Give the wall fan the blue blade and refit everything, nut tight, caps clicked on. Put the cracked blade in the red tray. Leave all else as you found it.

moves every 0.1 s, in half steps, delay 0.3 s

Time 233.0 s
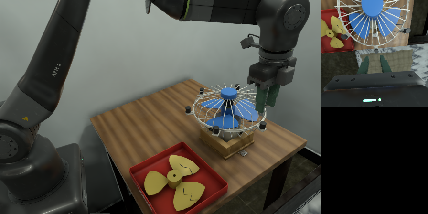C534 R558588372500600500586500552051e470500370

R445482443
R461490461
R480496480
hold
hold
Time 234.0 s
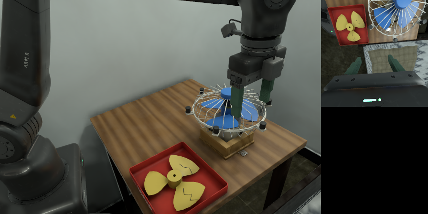C534 R543578355500600500586500552080e456489362

hold
hold
hold
hold
hold
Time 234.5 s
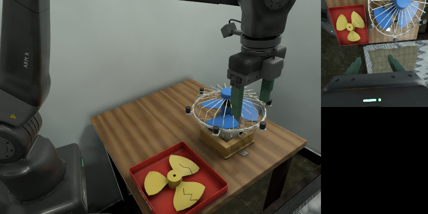C534 R543578355500600500586500552080e456489362

done
